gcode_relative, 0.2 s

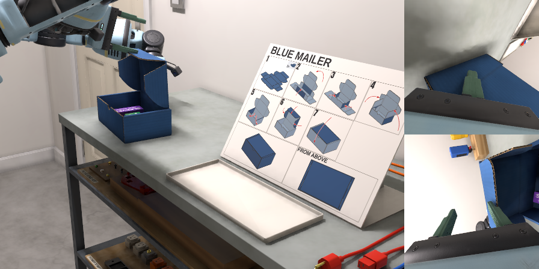R 524 9 260, 95 -6 -31, -31 1 -95, 71. L 587 48 62, -33 -69 -64, -3 -67 74, 0. Base. Camera -31 -1264 486, 48 81 -35, 86 -51 0

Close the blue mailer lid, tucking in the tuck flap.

T1 G91 G1 X-11.7 Y0.6 Z-12.7 A0.5 B7.2 C0.0 S72.3
T2 G91 G1 X0.0 Y0.0 Z0.0 A0.0 B0.0 C0.0 S0.4
